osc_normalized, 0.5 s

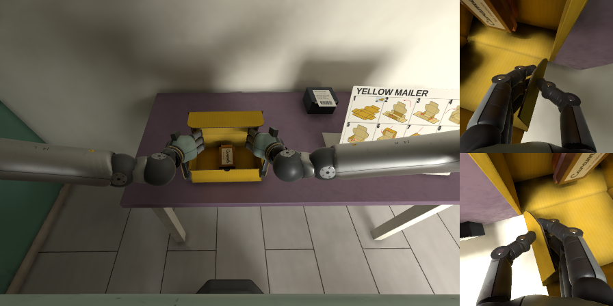R 604 -90 144, 86 21 -47, -13 97 21, 0, tips 0 -9 144, 23 9 146, 0 7 147, -23 6 146. L 594 121 143, 86 -19 -47, 10 97 -21, 0, tips 0 8 144, 23 -8 147, 0 -8 146, -23 -8 147. Base. Head 0 52. Camera 128 0 657, 61 0 -79, 0 -100 0

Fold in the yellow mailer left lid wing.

[-0.057, -0.005, -0.095, 0.008, -0.299, 0.000, 1.00, 0.000, 0.000, 0.000, 0.000, 0.000, 0.000, 0.000, 0.000, 0.000, 0.000, 0.000, 0.000, -0.056, 0.011, -0.097, 0.002, -0.313, 0.001, 0.99, 0.000, 0.000, 0.000, 0.000, 0.006, -0.005, 0.000, 0.000, 0.000, 0.000, 0.000, 0.000, 0.000, 0.000, 0.000, 0.000, 0.000]
